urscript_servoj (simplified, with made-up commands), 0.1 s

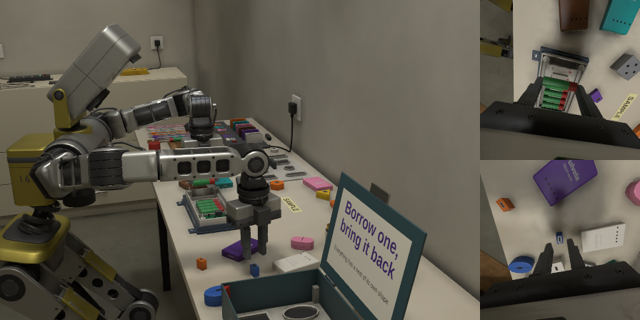R joints 117 48 -121 64 -70 89 -109, 529 -398 859, 0 0 -100, 86 51 0, 28. L joints 102 18 -84 98 103 -99 7, 392 20 884, 0 1 -100, 97 26 0, 64. Torso joints 230. Base. Camera 516 -1533 1430, -1 95 -30, 100 0 -3
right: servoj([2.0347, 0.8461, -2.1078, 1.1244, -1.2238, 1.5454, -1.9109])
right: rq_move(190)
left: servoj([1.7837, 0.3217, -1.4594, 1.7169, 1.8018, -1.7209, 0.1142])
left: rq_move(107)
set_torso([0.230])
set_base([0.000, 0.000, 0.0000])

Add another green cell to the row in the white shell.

left: servoj([1.7564, 0.2939, -1.4867, 1.7011, 1.7669, -1.6809, 0.1175])
left: rq_move(139)
set_base([0.000, 0.000, 0.0001])
